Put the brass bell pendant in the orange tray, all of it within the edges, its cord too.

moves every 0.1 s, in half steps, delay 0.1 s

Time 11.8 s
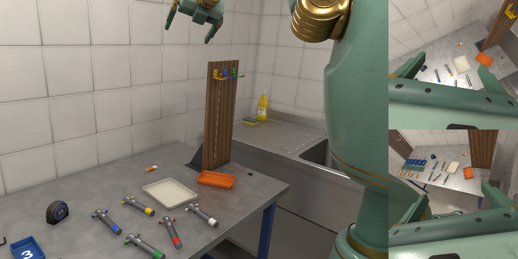C519 R654511503418556515525511596110e742529461 L498505476467567566594527519110e556432486

hold
L498500504
L497500514502498500494
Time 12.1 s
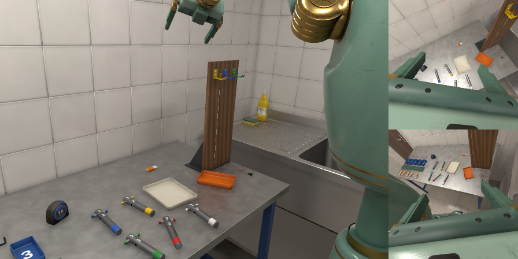C519 R654511503418556515525511596110e742529461 L498505476467567567594527519110e556432486

L497502532502496498500
L494506555504494498493
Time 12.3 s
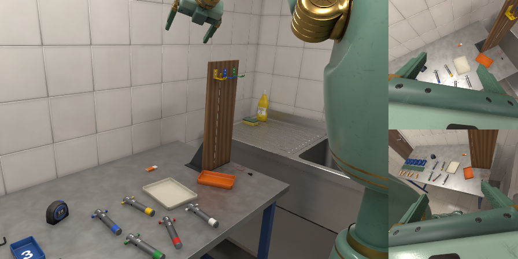C519 R654511503418556515525511596110e742529461 L497505478467567567594527520104e557432486

L494508577506494496500
L496510593508492495495
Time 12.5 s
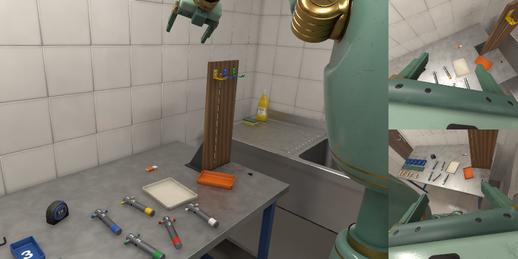C519 R654511503418556515525511596110e742529461 L497506484466566567594525523098e561433489

L500514600508492495500
L508518604508492495495e559534535
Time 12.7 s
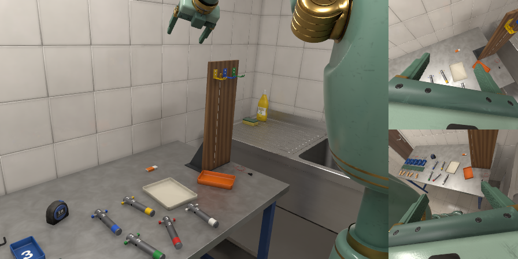C519 R654511503418556515525511596110e742529461 L496508495466565567594523526093e565435491

L518522603508492495500e565538535
L528526600506492498495e566536527
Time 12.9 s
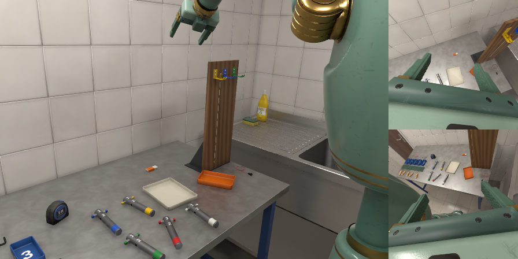C519 R654512503418556515525511596110e742529461 L497510506465565568593520529088e571438495

L536526597506492498500e570536520
L544528593508492495495e572540518
